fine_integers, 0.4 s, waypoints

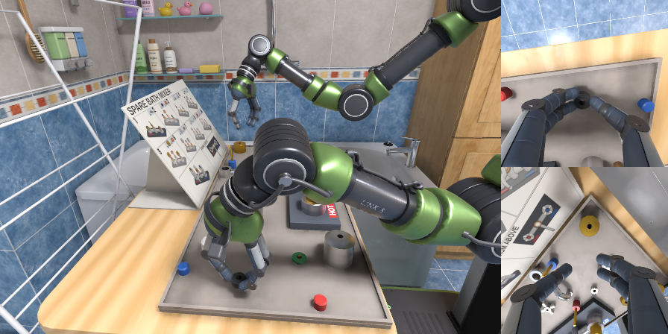R 692 -264 132, 0 0 -100, -67 -74 0, 35, tips 0 -27 145, 12 26 147, -12 26 147. L 636 311 44, 0 0 -100, 98 -21 0, 16, tips 0 16 145, 12 -16 146, -12 -19 146. Base. Camera 567 650 406, 11 -90 -43, -99 -11 -3
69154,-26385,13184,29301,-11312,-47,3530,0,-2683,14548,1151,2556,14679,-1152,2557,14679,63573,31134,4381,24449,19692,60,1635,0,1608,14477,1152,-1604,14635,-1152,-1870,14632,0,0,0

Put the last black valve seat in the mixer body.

69155,-26393,13178,29307,-11315,-50,3572,0,-2689,14578,1152,2592,14687,-1152,2592,14687,60508,22205,14922,27110,15939,5,149,0,868,14200,1152,-978,14409,-1152,-1195,14412,7,-17,-2
